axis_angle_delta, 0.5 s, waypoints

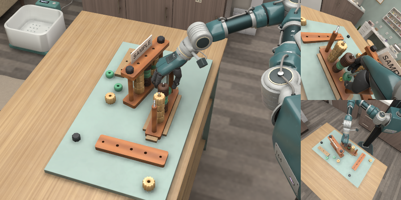R 299 -460 107, 0 0 -100, 100 0 0, 31, tips 16 24 125, 24 69 125, 6 70 126, -11 43 56, -22 42 51. Base. Camera 553 494 1064, -14 -68 -72, -98 20 0

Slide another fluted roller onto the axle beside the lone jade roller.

position: 0.0 0.0 0.0; gripper: 6.0; thumb: 0.0 -1.4 0.0; index: 0.0 1.5 0.0; middle: 0.0 1.4 0.0; ring: 0.0 -0.2 0.7; little: 0.0 -0.2 0.6
base: 0.0 0.0 0.0
